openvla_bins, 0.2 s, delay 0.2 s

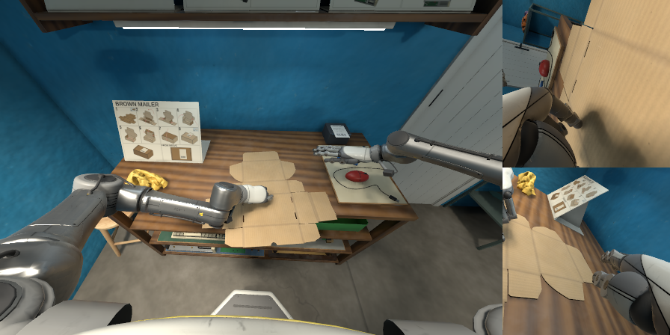R 359 6 723, -22 55 80, -81 -56 16, 40, tips 30 105 101, 29 155 104, 5 166 110, -19 157 105. L 27 127 735, 3 13 99, -100 3 3, 73, tips 9 9 133, 17 -113 134, 7 -47 80, -11 -43 71. Base. Head 3 47. Camera 1460, 0 -67 -74

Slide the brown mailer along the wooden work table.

128 128 128 128 128 128 96 128 128 128 128 128 128 128 128 128 128 128 128 120 125 131 128 132 132 182 128 129 128 127 128 127 128 128 128 128 128 128 128 128 128 128 128
